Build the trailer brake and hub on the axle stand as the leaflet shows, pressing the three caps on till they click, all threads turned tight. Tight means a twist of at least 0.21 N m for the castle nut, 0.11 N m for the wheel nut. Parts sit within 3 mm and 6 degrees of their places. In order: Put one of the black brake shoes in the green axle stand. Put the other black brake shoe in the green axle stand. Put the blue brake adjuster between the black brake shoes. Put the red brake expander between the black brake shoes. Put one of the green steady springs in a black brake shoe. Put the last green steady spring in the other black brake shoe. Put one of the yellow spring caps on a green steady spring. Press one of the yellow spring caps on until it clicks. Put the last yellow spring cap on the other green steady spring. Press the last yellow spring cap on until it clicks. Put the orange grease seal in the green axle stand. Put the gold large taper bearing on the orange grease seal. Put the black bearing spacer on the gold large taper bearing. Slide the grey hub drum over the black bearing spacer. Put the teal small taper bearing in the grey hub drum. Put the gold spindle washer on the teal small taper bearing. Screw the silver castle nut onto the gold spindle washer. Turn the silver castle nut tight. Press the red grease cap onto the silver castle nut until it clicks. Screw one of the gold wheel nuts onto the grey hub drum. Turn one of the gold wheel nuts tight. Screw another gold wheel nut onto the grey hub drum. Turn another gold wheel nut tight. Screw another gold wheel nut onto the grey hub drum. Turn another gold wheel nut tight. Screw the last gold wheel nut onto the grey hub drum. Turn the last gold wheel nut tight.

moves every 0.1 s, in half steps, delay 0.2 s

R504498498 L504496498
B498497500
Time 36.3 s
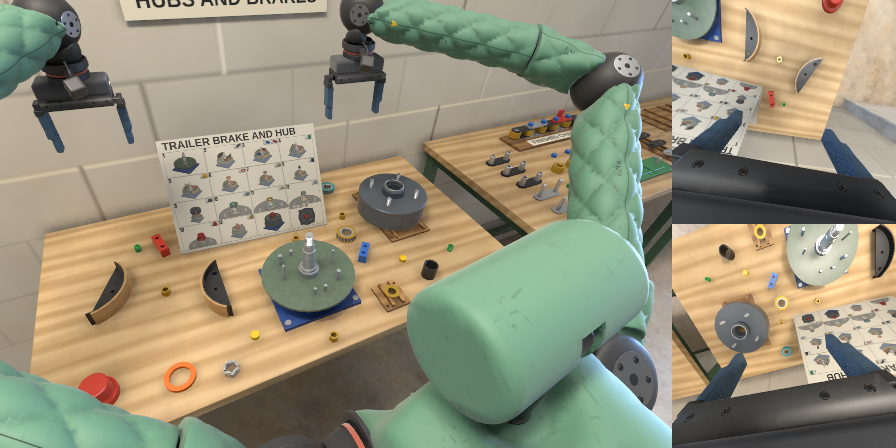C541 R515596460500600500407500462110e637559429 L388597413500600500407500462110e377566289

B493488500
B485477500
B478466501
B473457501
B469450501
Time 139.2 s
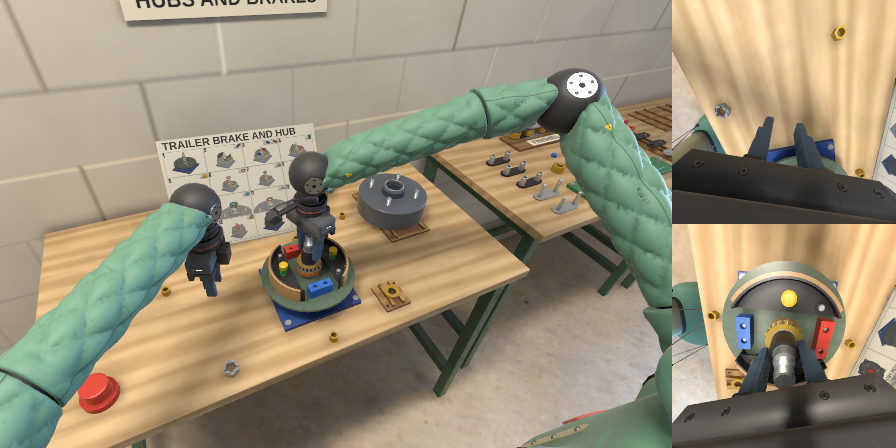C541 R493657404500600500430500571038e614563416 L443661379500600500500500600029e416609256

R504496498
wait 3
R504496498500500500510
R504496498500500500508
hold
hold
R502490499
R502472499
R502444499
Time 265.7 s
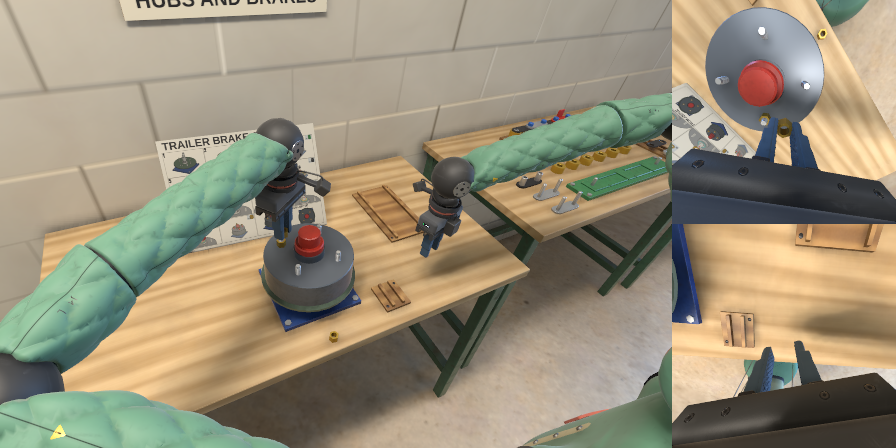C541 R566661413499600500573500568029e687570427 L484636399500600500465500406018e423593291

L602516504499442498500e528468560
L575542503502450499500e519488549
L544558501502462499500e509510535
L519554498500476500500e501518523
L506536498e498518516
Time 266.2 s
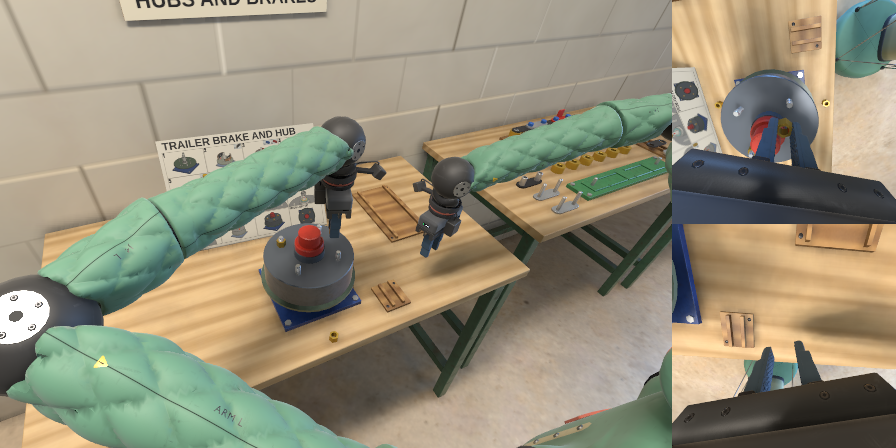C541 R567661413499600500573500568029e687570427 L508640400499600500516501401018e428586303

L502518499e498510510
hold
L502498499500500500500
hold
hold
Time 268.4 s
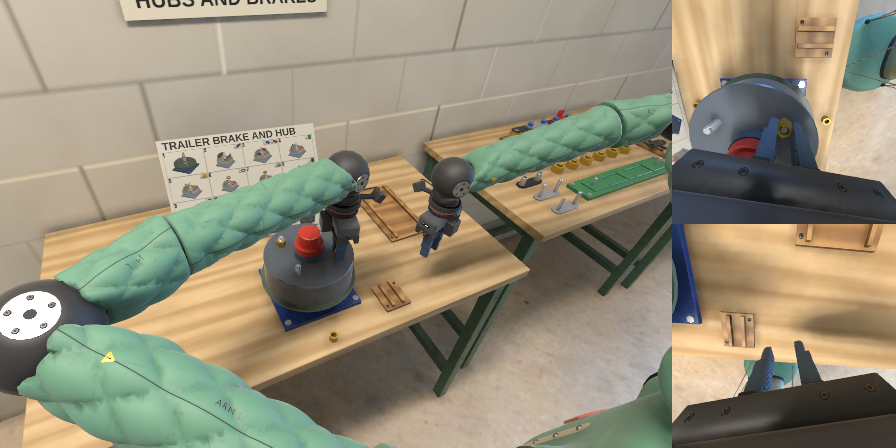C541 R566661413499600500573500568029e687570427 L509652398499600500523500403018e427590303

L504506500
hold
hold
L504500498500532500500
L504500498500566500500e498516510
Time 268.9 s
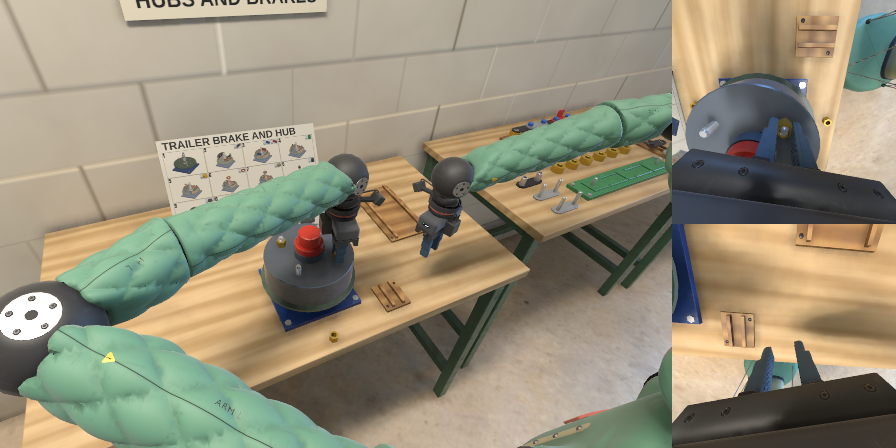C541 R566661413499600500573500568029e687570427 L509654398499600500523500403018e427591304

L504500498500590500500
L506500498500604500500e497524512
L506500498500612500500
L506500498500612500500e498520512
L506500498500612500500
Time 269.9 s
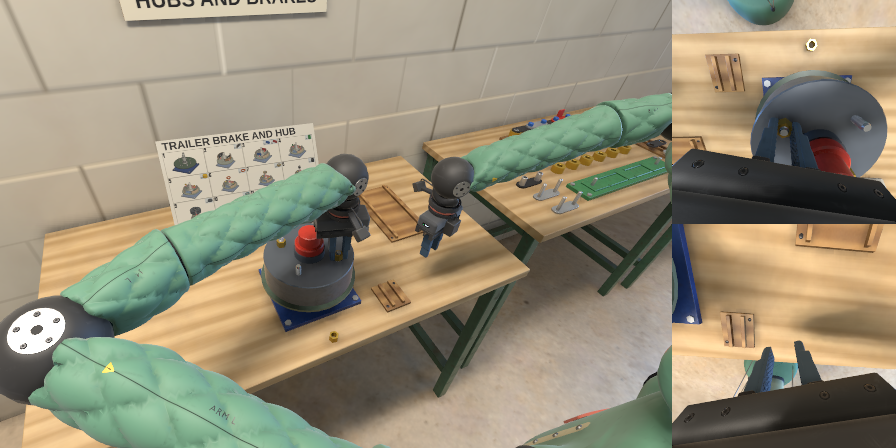C541 R566661413499600500573500568029e687570427 L509654399500600501400500501018e425600305

L503500497501614502500e500518511
L503500497501612502500
L503500497501612502500
L503498497501614502500e498522510
L503498497501614502500
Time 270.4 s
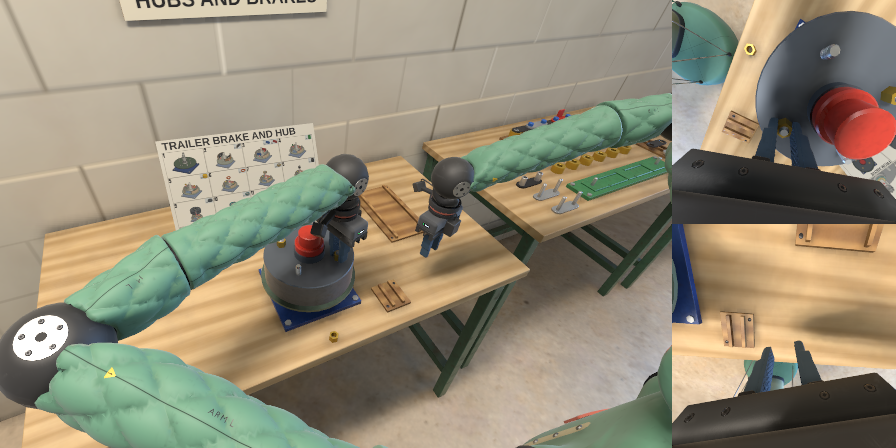C541 R566661413499600500573500568029e687570427 L509654398500600501449500586018e424605306

L503498497501612502500e500518511
L501498497501614502500
L501498497501614502500e499518509
L501498497501614502500
L501498497501612502500e499520509
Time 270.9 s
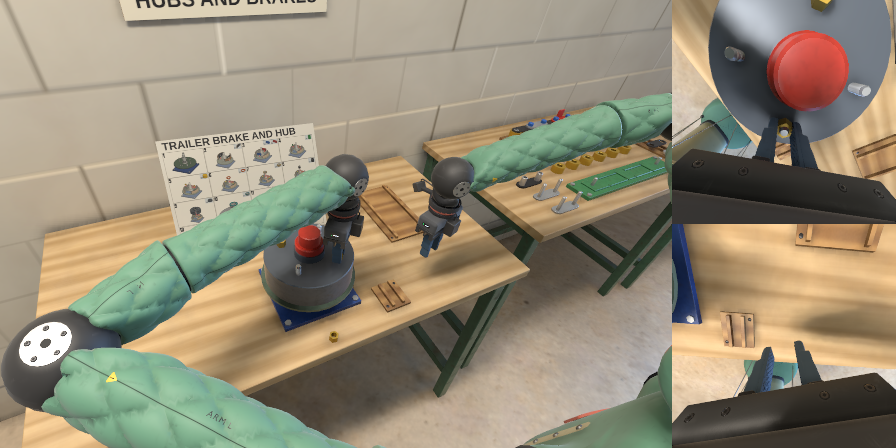C541 R566661413499600500573500568029e687570427 L509654398500600500547500588018e423609307

L501498497501612502500
L501498497501612502500e499518507
L501498497501612502500
L501498497501612502500e502514510
L501498497500600500500
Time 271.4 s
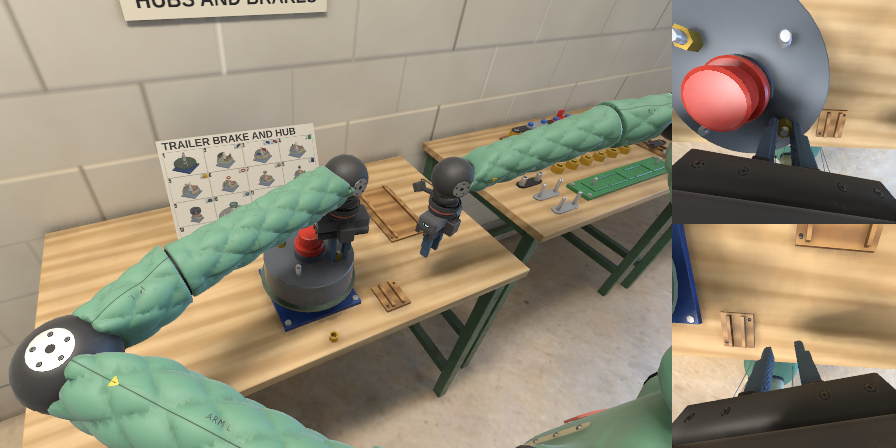C541 R566661413499600500573500568029e687570427 L509654398500600500600500506018e423613308

L501498497501586502500
L501498497501554502500
L501498497500522500500
L501498497500506500500
hold
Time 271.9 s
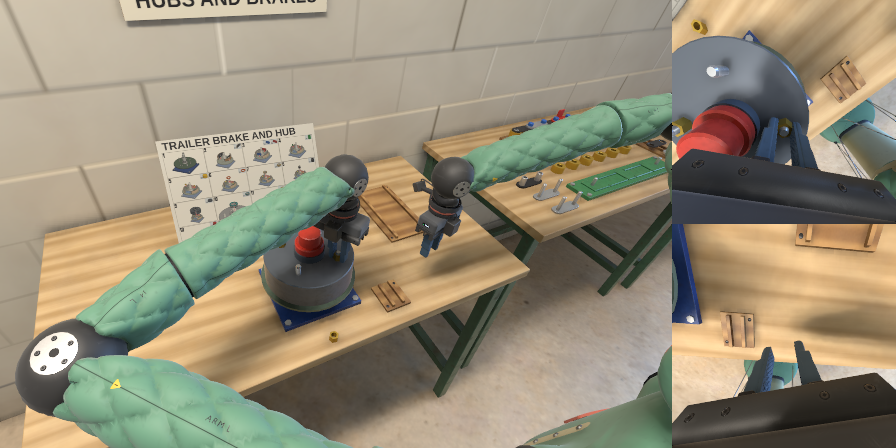C541 R566661413499600500573500568029e687570427 L509654398500600500585500447018e423615308

L501498497500498500511
L503498497500466500500e502496504
L503498497500426500500
L502496499500402500500e504488505
L502496499500392500500
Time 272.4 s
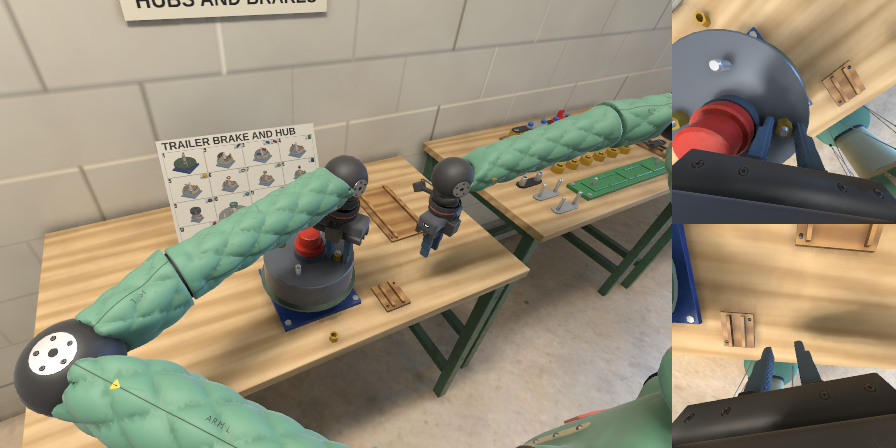C541 R566661413499600500573500568029e687570427 L509654398500600500595500469029e423614308

L502496499500388500500
L502496499500390500500e504486505
L502496499500390500500
L504496498500388500500
L504498498500386500500e505490507
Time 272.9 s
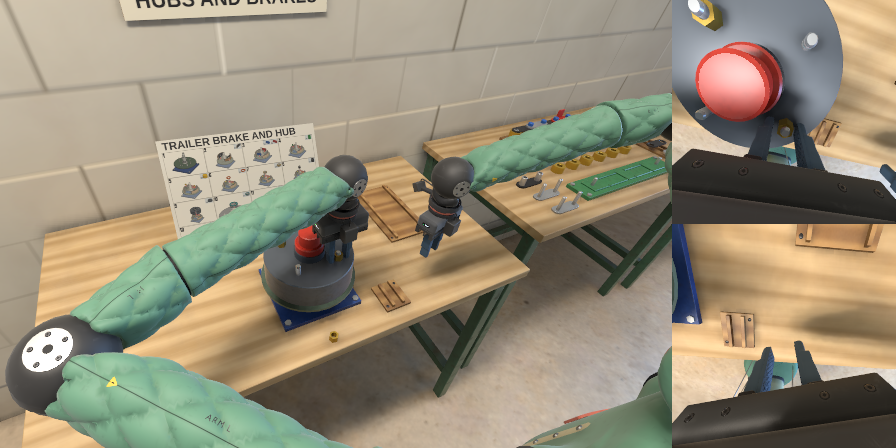C541 R566661413499600500573500568029e687570427 L509654398500600501577499563029e423610307

L502498499500386500500
L502496499500388500500
L504496498500388500500e504488505
L504496498500390500500
L504496498500390500500e504486505
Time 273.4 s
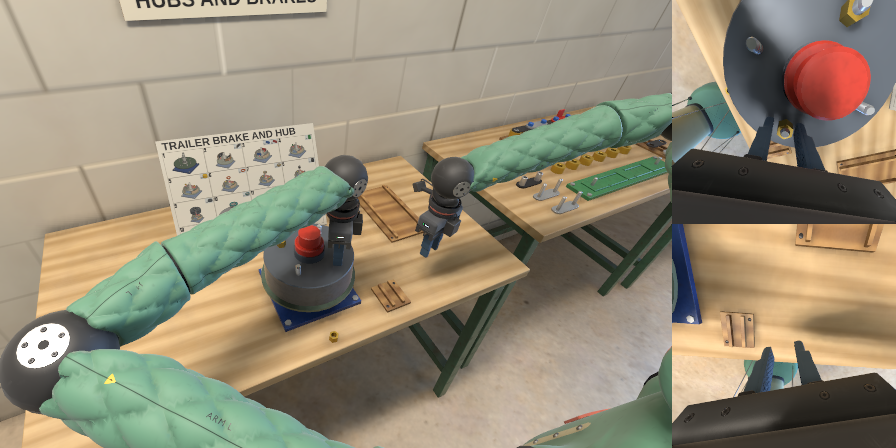C541 R566661413499600500573500568029e687570427 L509654398500600501485499599029e424607306

L502498499500390500500
L502496499500388500500e504486505
L502498499500390500500
L502496499500390500500e504488505
L504496498500390500500
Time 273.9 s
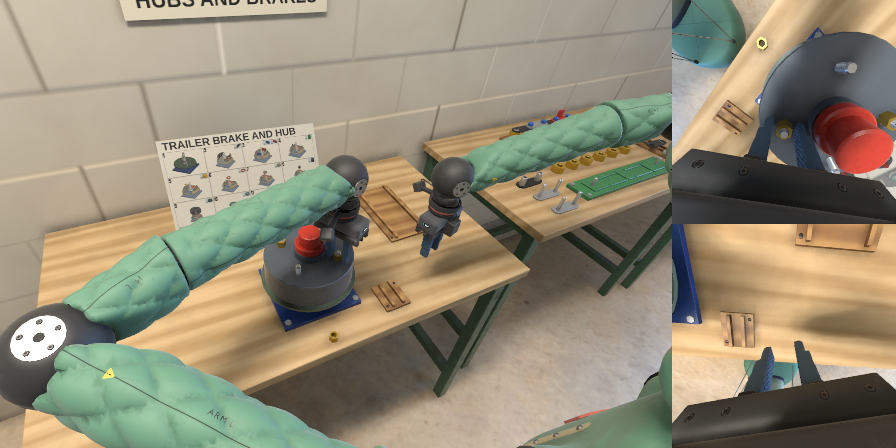C541 R566661413499600500573500568029e687570427 L509654398500600501408500539029e424602305

L504496498500386500500e507482506
L504498498500386500500
L502496499500388500500e506482504
L502498499500390500500
L502496499502388499500
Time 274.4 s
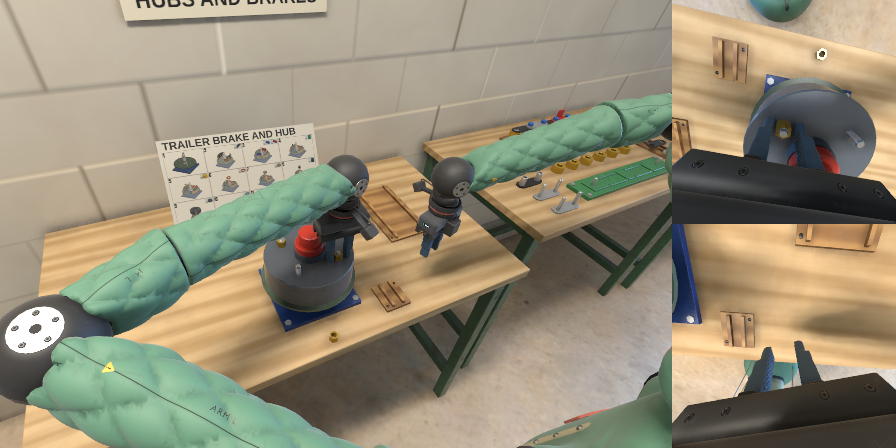C541 R566661413499600500573500568029e687570427 L509654398500600500418500442029e425597304

L504496498502390499500e506486504
L504496498500396500471
L504496498500432500500
L502498499500472500500
hold
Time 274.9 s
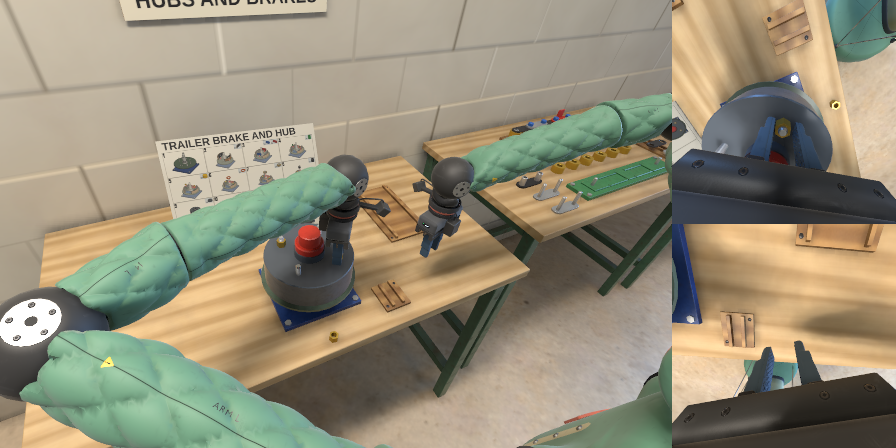C541 R566661413499600500573500568029e687570427 L509654398500600500493500400018e426593303

L502498499500504500500
L502498499500538500500e502504510
L502498499500580500500
L502498499500606500500
L502498499500614500500e497526512
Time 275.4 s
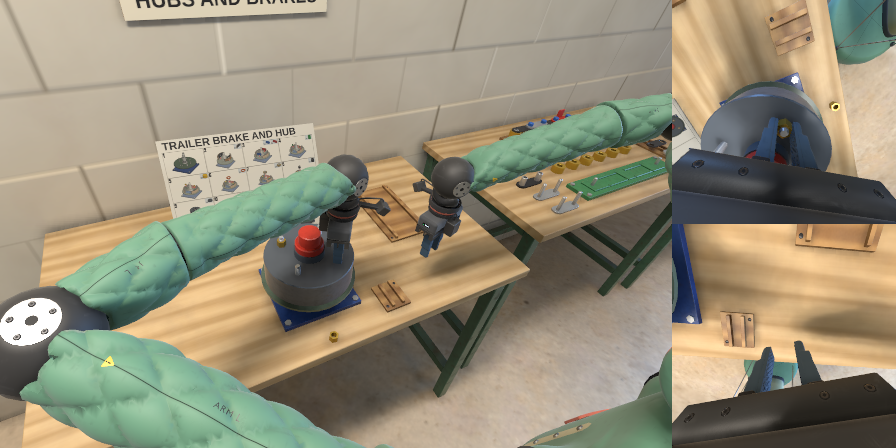C541 R566661413499600500573500568029e687570427 L509654398500600500470500405018e426594303

L502498499500612500500
L502498499501614502500e498520512
L502498499501614502500
L502498499500612500500e498522512
L502498499500614500500
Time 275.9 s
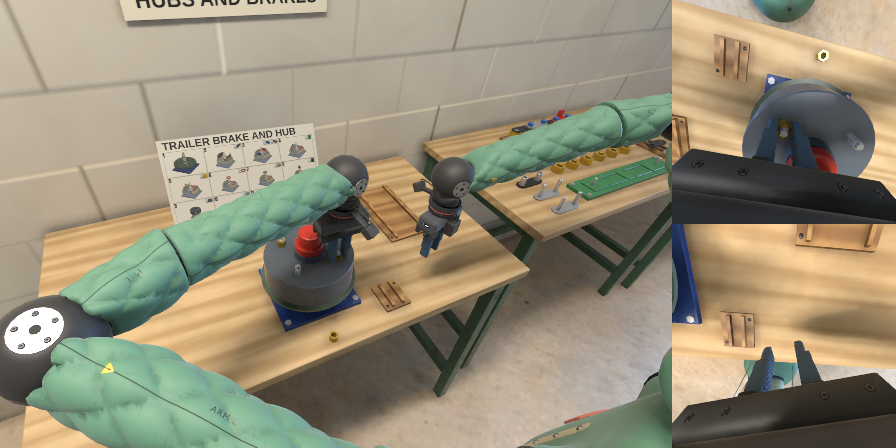C541 R566661413499600500573500568029e687570427 L509654398500600500403500476018e425599304

L502498499501612502500e498520512
L502498499501614502500
L502498499500612500500e498522510
L502498499500610500500
L504498498501612502500e501516513
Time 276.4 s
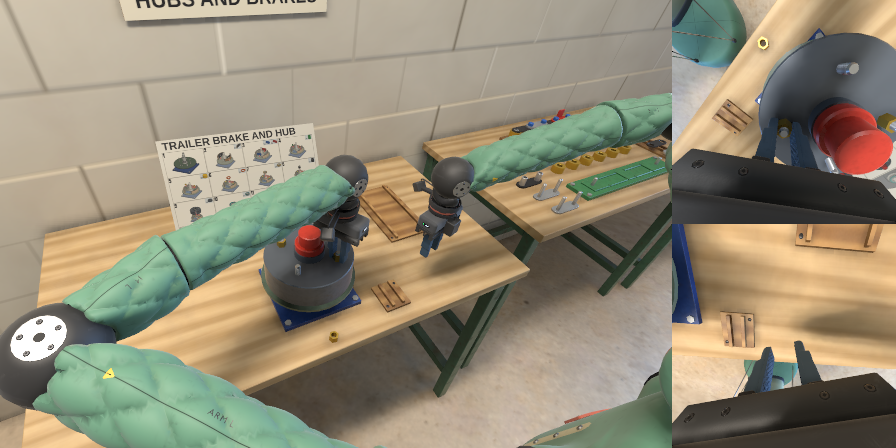C541 R566661413499600500573500568029e687570427 L509654398500600500429500571018e424604305

L504498498501610502500
L504498498500614500500e500518511
L504498498500612500500
L504498498501614502500e501520513
L504498498500610500500
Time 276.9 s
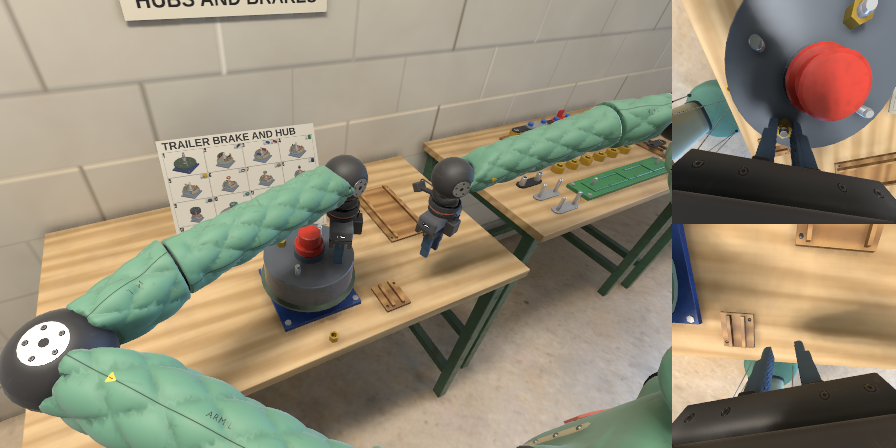C541 R566661413499600500573500568029e687570427 L509654398500600500524500597018e424608306

L504498498500612500500e499516509
L504498498500614500500
L504498498500614500500
L504498498500612500500e499520509
L503498497500610500500
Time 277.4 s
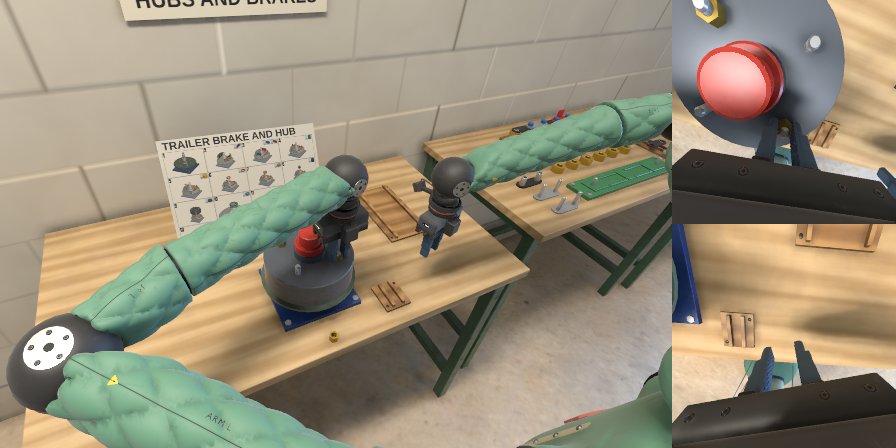C541 R566661413499600500573500568029e687570427 L509654398500600500595500530018e423612308

L503498497500584500500
L501498497500538500500
hold
hold
L502498499500500500500
